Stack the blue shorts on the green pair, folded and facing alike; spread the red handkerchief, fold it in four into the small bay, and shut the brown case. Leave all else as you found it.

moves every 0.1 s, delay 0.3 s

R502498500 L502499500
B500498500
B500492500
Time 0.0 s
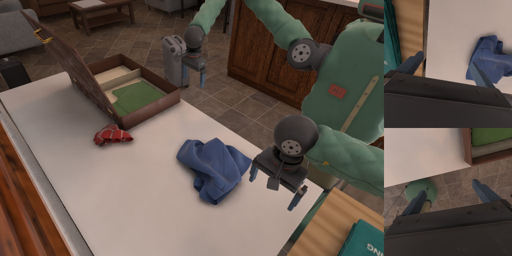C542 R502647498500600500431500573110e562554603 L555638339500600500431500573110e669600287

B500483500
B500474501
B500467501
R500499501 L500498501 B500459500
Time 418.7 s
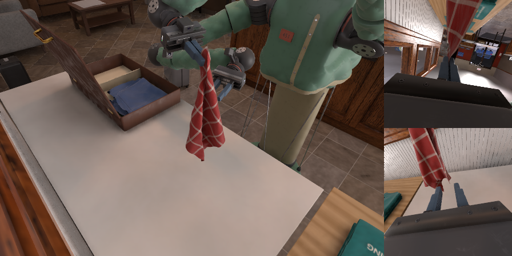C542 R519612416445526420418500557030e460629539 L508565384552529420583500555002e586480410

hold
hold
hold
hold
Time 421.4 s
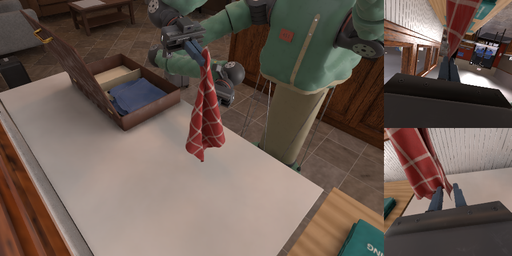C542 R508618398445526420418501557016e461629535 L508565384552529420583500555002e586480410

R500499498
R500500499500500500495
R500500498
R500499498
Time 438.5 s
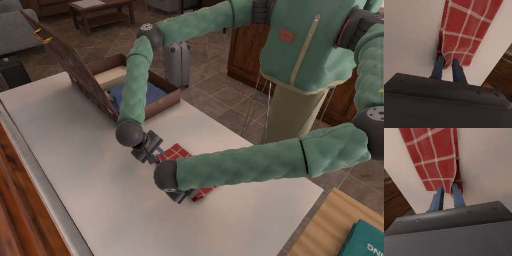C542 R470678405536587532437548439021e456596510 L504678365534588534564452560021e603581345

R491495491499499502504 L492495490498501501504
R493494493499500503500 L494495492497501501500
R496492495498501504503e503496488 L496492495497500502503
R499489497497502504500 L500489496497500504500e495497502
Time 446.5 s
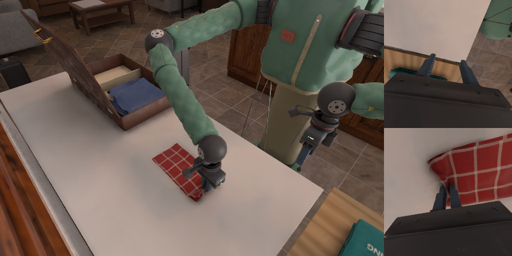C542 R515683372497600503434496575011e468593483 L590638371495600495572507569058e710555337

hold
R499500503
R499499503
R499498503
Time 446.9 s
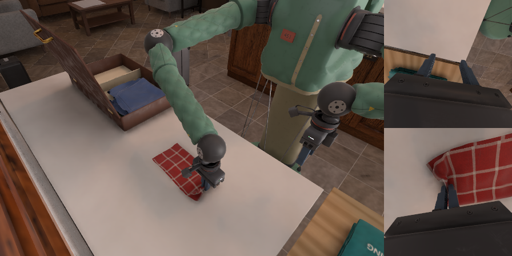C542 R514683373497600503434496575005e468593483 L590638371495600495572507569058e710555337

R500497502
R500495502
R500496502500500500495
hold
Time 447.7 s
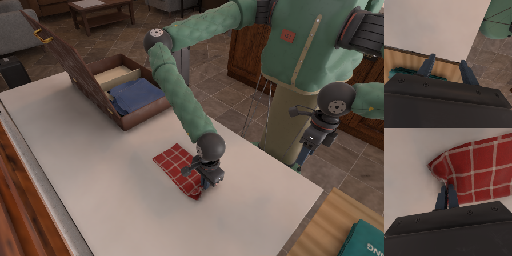C542 R514682373497600504434495575003e467592484 L590638371495600495572507569058e710555337

hold
R499493502499500500500
R499488503498500499500e499496501
R498486504
R498486504498500499500
R498486504498500498500
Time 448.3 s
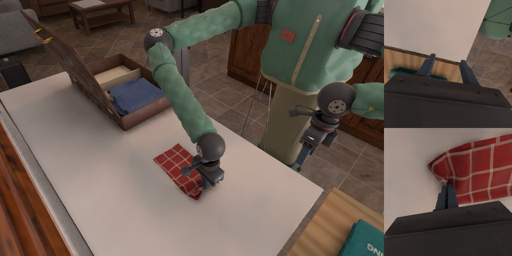C542 R513680373497600503434496575003e466591485 L590638371495600495572507569058e710555337

R498486504
R498491503
hold
hold
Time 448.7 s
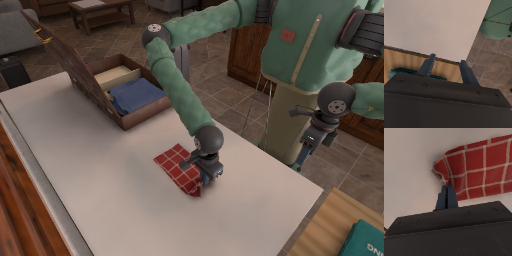C542 R513675375499600500434500575003e464589488 L590638371495600495572507569058e710555337

hold
hold
R496490507498500498500
R492482512496500497500
R488480515495500496500
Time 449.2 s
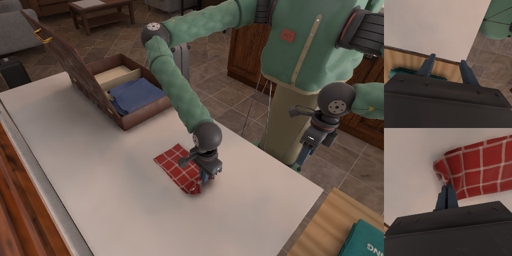C542 R512674375500600500434500575003e464588488 L590638371495600495572507569058e710555337

R488482515495500496500
R487485516495500495500e490500524
R487487517495500495500
R486488517494500495500
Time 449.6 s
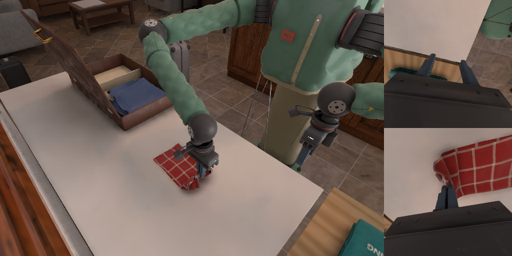C542 R508667380505600494434507575003e459587499 L590638371495600495572507569058e710555337

R485489518493500495500
R485491519493500494500
R484494520494500494500
R485497520494500494500e494509530
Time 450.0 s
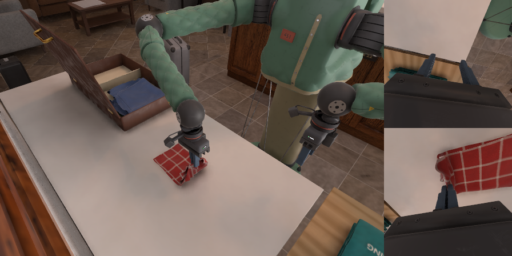C542 R502663386512598486435518574003e454587512 L590638371495600496572507569058e710555337

R485500519493500494500e495510531
R485503519493500494500e496512532
R484505519493500494500
R485506518493500494500
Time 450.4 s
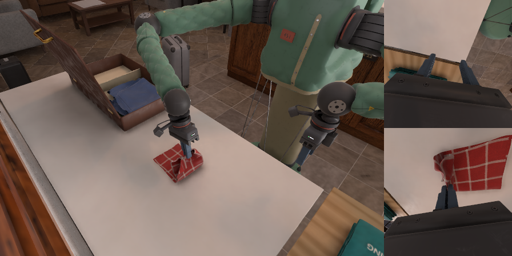C542 R496661393519596478437529572003e451590527 L590638371495600495572507569058e710555337

R486507517493500494500
R488506515493500494500
R490508514494500495500
R490509513494500495500
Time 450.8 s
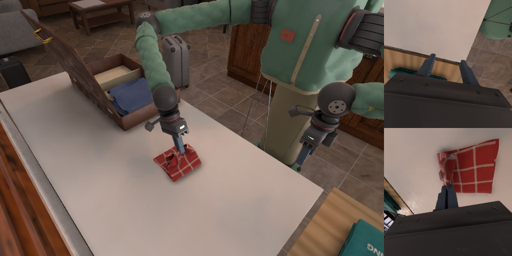C542 R489664401528591468440542568003e450595542 L590638371495600495572507569058e711555337

R491509512494500495500
R492510512493500494500
R493511510493500494500
R493511509493500494500
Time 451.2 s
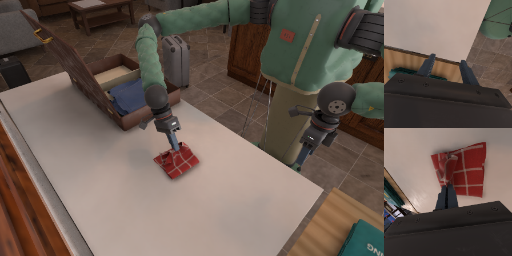C542 R485668405534586462443551564003e450600552 L590638371495600495572507569058e711555337

R494511508493500494500e504515511
R494510507492500494500
R496510507493500494500
R498506505495500496500
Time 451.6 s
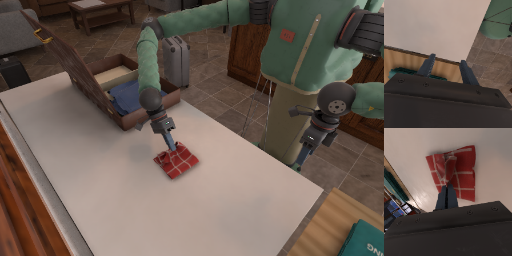C542 R482673409541579454448562559003e452606560 L590638371495600495572507569058e711555337

hold
hold
hold
hold
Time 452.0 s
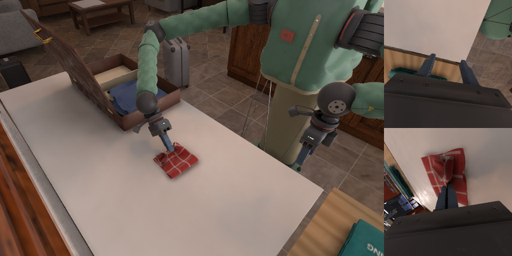C542 R481676411546572448452570554003e453610564 L590638371495600495572507569058e711555337

hold
R501498501
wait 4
R500498501500500500510
R500498502500500500514
R499498503
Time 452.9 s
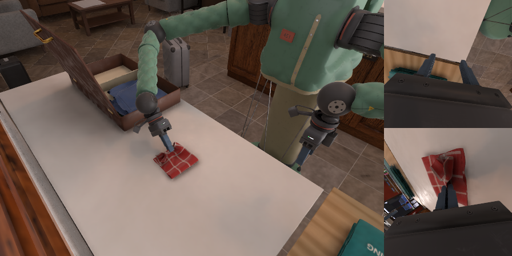C542 R481676411546572448452569554003e453610564 L590638371495600495572507569058e711555337

R498498504500500500505
R497498504
R497498504
R495498506
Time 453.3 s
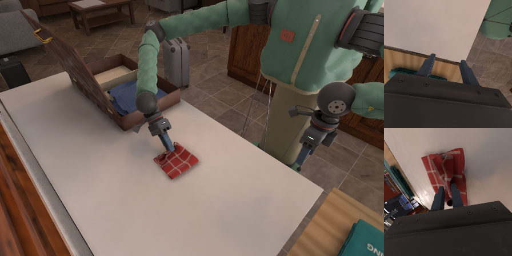C542 R480676412546572448452569554022e453610564 L590638371495600495572507569058e711555337

R494497508
R492497510
R491498511500500500503
R489498512501500501500
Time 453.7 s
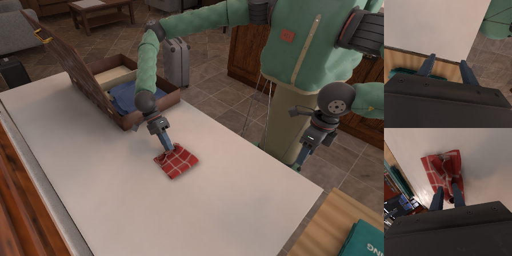C542 R478676414546572448452569554022e453610567 L590638371495600495572507569058e711555337

R488497513501500501504
R489497512501500501500
R492497510501500501500e499495501
R494495508502500502500e498493497
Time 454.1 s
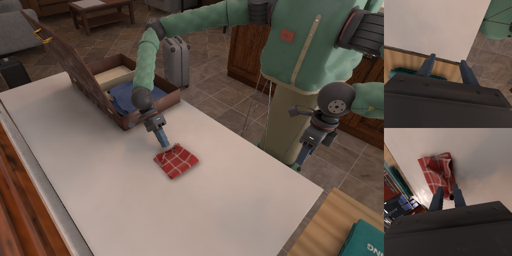C542 R474675418545573449452568555026e454609571 L590638371495600495572507569058e711555337

R496491506504500503504
R498487506506500505500
R498481506508500507503
R498478506509500509500
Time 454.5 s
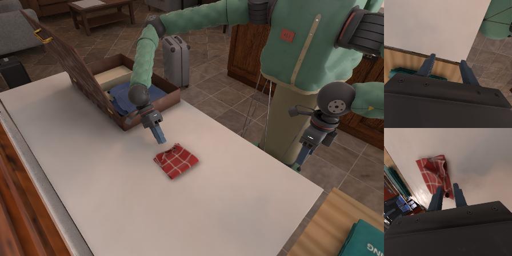C542 R471674422543576451450565557030e453605572 L590638371495600495572507569058e711555337

R499478506510500509503
R500482505509499508500
R502486504508498507500
R503489503506497507500
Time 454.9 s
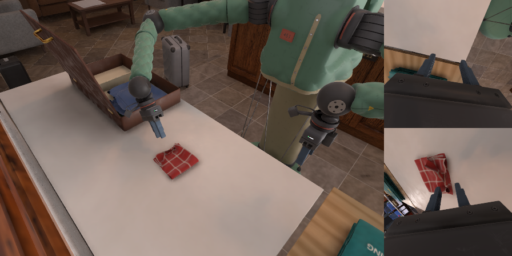C542 R470666424534586461443552564036e451598570 L590638371495600495572507569058e711555337

R505490501505494508505
R508490500504491509500
R510491498504488509503e496489479
R511491497503485509500
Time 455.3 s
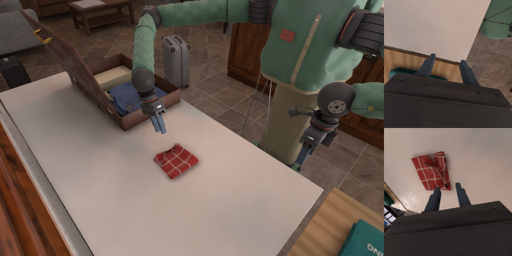C542 R470661425526592470435539565041e450593566 L590638371495600495572507569058e710555337

R512492496502484508500
R513494496502483508500
R512495496502483507504
R513495495501483507500
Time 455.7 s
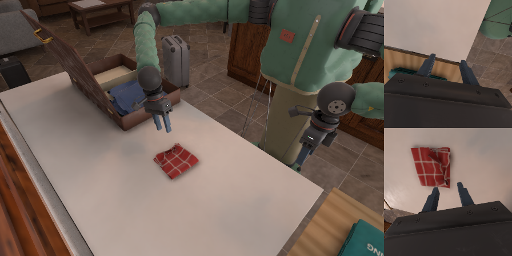C542 R475658423519596479419527552044e449588559 L590638371495600495572507569058e711556337

R513495495501483506500
R514497495501482506500
R514497494501481505504
R513498494501482505500e500495478
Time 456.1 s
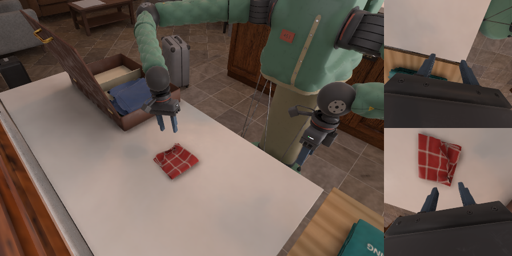C542 R480657421514598485407518531048e448587553 L590638371495600495572507569058e711556337

R513498494501483504500
R508498497501490503500
R504499500500496501500
hold
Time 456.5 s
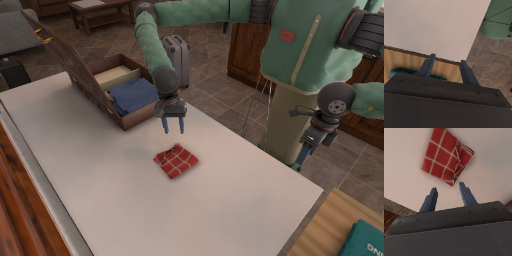C542 R486656417510599490401510503052e448584545 L590638371495600495572507569058e711555337

hold
hold
hold
R499501493499492500494
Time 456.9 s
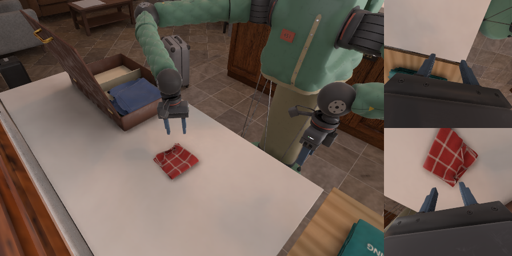C542 R486656418509599490400510502052e448584544 L590638371495600495572507569058e710555337

R499503486498485501487
R498505482497481501500
R498505482497481502489
R498506483497481502500
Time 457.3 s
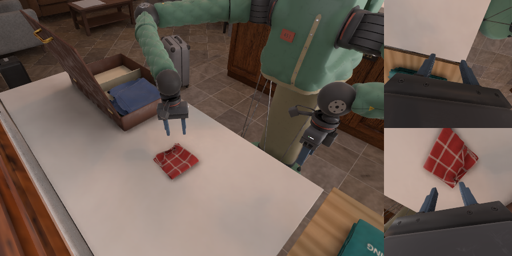C542 R486657414510599490401509492044e449585541 L590638371495600495572507569058e711555337

R497506484497482501494
R497508483496482501500e503506481
R497510483496482501495
R497511485497484502500
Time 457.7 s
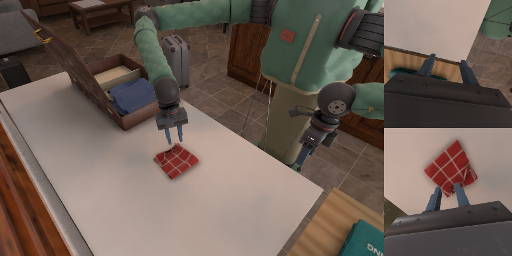C542 R485660407511599489407507465027e449588535 L590638371495600495572507569058e710555337

R496511487497487501500
R495511490497490501500
R495512491498492501496
R495515493498493501500
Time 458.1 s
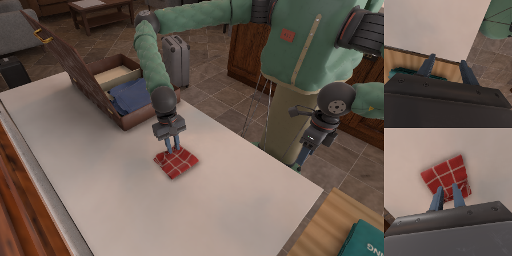C542 R484665400513598487417503444022e451590529 L590638371495600495572507569058e710555337

R495518494498494500500
R494520495498496500500
R495518495499497500500e504512489
R497513497499498500500e503507490
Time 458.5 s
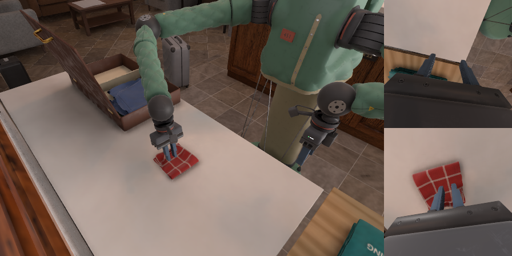C542 R482672396514598486424501435018e452594527 L590638371495600495572507569058e710555337

R498508500499498500500
R495503505500499501500
R492500510501500501500
R489498514502500502500
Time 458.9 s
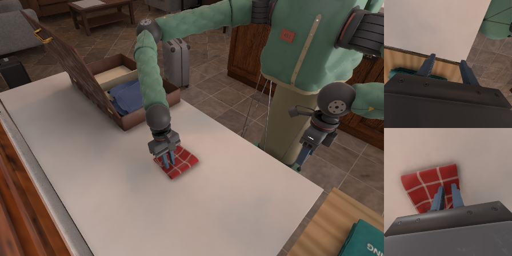C542 R480678394514598485426500433018e452597525 L590638371495600495572507569058e711555337

R486499517502500502500
R485499517503500503500
R486500516503500503500
R490499512503500503500
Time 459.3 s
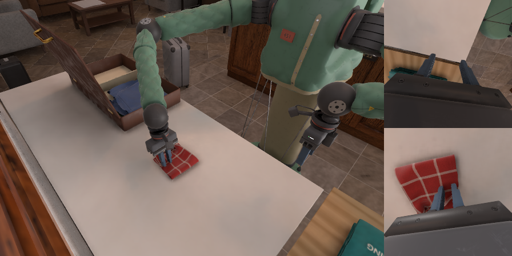C542 R476679399512598487426500432018e451596528 L590638371495600495572507569058e710555337

R493500509504500504500
R497501505505500505500
R500503502506500505497e503497479
R501503500505500505500
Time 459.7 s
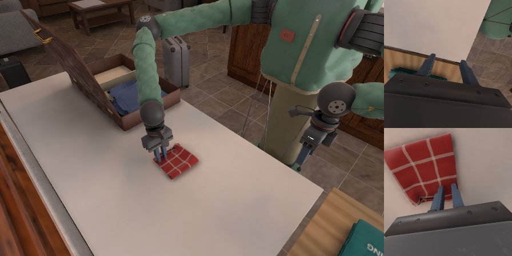C542 R471679404507599492426500432018e451594530 L590638371495600495572507569058e711555337

R500502500504500504492
hold
R500498502501500501510
R501494502
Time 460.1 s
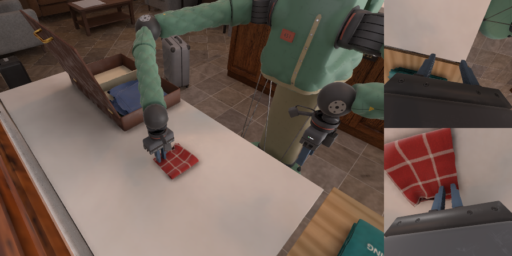C542 R471681404500600499426500432007e452592525 L590639371495600496572507569058e711555337

R503491502500500500513
R504486503
R505483503499500500504
R506482504
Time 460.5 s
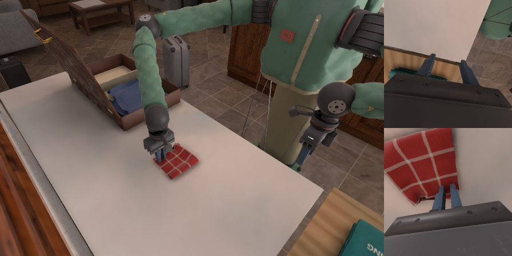C542 R471679404500600500426500432020e451592525 L590638371495600495572507569058e710555337

R507484506500500500507
R510486507e500495497
R515488507500500500509e500495497
R520488507499500501500e500496498
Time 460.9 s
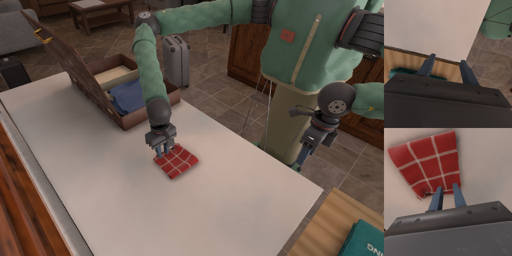C542 R473673405500600500426499432031e451589527 L590638371495600495572507569058e711555337

R526489508498500502512e500498499
R530489509498500502500e500499499
R531491510498500502500e500501499
R520494507e500501498
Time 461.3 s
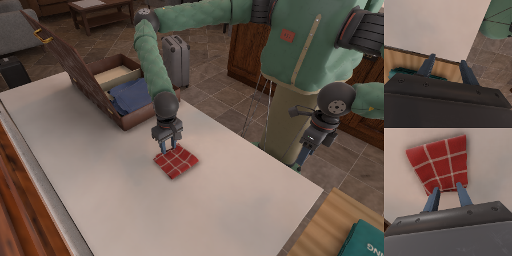C542 R481668408498600498426497432052e450586528 L590638371495600495572507569058e711555337

hold
hold
hold
hold
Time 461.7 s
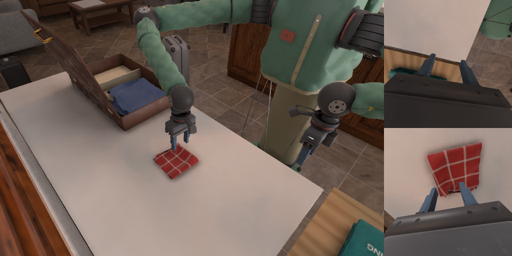C542 R490666410496600496426495433052e450585529 L590638371495600495572507569058e711556337

hold
R506505501
R511511501499500501500
R513515501
R511514501499499501500
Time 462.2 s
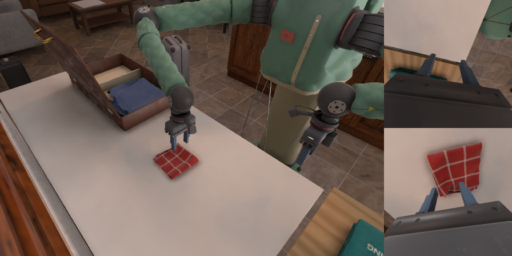C542 R490667410496600497426495433052e450586529 L590638371495600495572507569058e711555337

R508513502
R505512502
R502511502
R501511501
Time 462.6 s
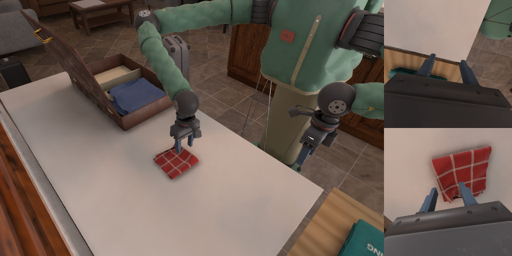C542 R495673410495600496427493432052e451589527 L590638371495600495572507569058e711555337

R500510501
R500509501e502505494
R500508501
R501506501
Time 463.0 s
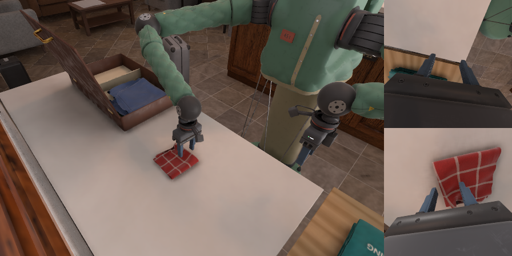C542 R496678410495600496427493432052e451592526 L590638371495600495572507569058e710555337

R501503502
hold
R500499501
hold
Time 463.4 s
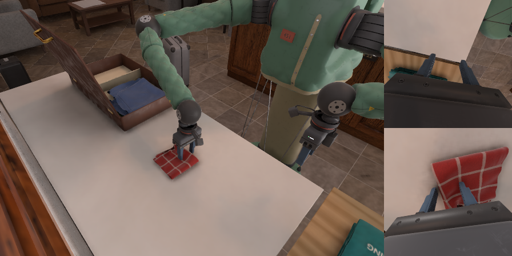C542 R496682410495600496427493432052e452593526 L590638371495600495572507569058e710555337

R500499501500500500496
R499499501
R499500500499500500489
R499500499
R498499500500500500490
R498499500
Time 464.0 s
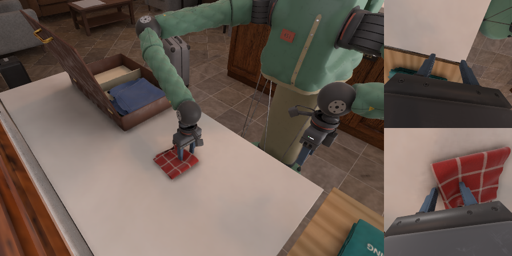C542 R495682410495600496427493432042e452593526 L590638371495600495572507569058e710555337

R498499499500500500490
R498499499
R498499500500500500490
R499499500
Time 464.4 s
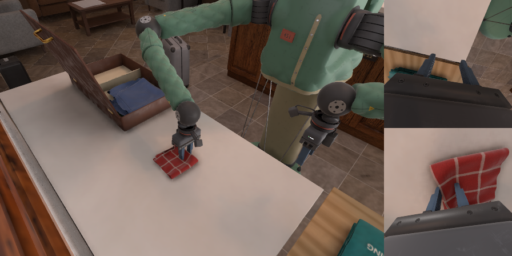C542 R495682410495600495427493432022e452593525 L590638371495600495572507569058e710555337

R499500500500500500494
R499500499
R499500500
R499500500
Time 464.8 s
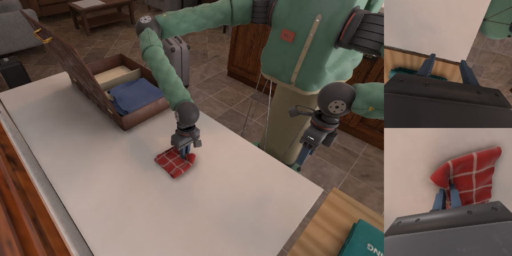C542 R494682409495600495427493432007e452593525 L590638371495600495572507569058e710555337

hold
R499499500
hold
R499497501
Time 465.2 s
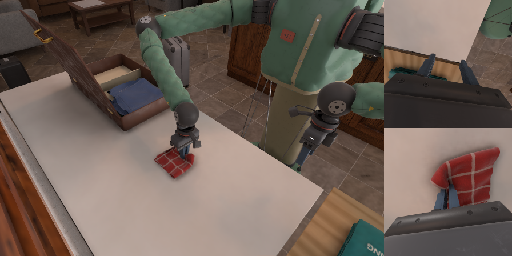C542 R493682408495600496427493432007e452593525 L590638371495600495572507569058e710555337

R500496501
hold
hold
hold
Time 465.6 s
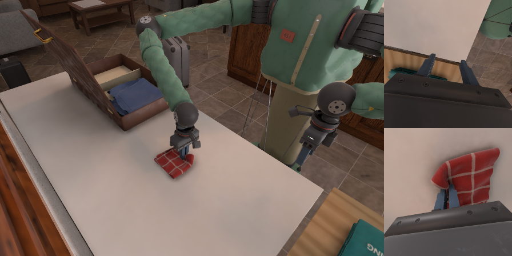C542 R493682408495600496427493432006e452593525 L590638371495600495572507569058e710555337

hold
hold
R499499502
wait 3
R499494500499500501500
